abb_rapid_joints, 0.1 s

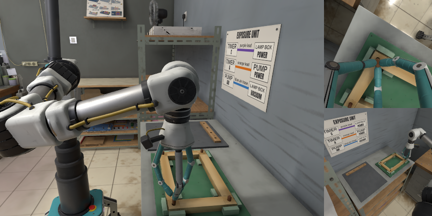R joints 140 99 -117 83 -99 107 83, 373 -654 943, 0 0 -100, 16 99 0, 6, tips 0 -10 198, 8 5 198, -7 4 198. Torso joints 287. Base. Camera 229 -1053 1307, 25 92 -30, 96 -26 1
MoveAbsJ [140.5,99.2,-116.9,83.0,-99.4,106.9,83.4], vmax, fine, tool0;
g_MoveTo 5.6;
Set_thumb [0.0,-9.8,198.1];
Set_index [8.0,4.6,198.2];
Set_middle [-7.5,4.1,198.4];
Set_torso [286.6];
Set_base [0.0,0.0,0.0];

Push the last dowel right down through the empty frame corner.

MoveAbsJ [139.9,99.4,-117.3,83.1,-99.3,105.9,83.4], vmax, fine, tool0;
g_MoveTo 0.2;
Set_thumb [0.0,-4.2,196.3];
Set_index [-0.1,-0.2,195.0];
Set_middle [0.6,-0.5,195.2];
Set_base [0.1,-0.2,0.0];
